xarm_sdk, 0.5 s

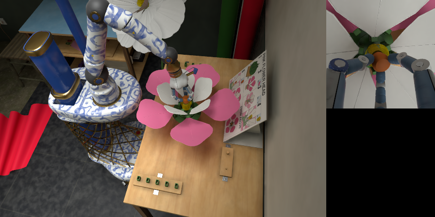R 485 10 959, 27 -13 -95, 7 -99 15, 28, tips 0 -21 146, 19 12 146, -19 11 146. Base. Camera 635 -702 1933, -21 53 -82, 97 21 -11
arm.set_servo_cartesian([485.3, 10.1, 958.7, 170.8, -14.7, 6.3])
arm.set_gripper_position(166)
arm.move_thumb(0.0, -21.3, 145.8)
arm.move_index(19.3, 12.0, 146.4)
arm.move_middle(-18.7, 10.7, 146.4)
base.move(0.0, 0.0, 0.0)

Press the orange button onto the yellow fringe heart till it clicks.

arm.set_servo_cartesian([485.2, 9.8, 951.1, 170.8, -14.7, 6.3])
arm.set_gripper_position(74)
arm.move_thumb(0.0, -10.8, 141.6)
arm.move_index(2.8, 2.9, 138.2)
arm.move_middle(-2.1, 2.7, 138.3)
base.move(0.0, 0.1, 0.0)
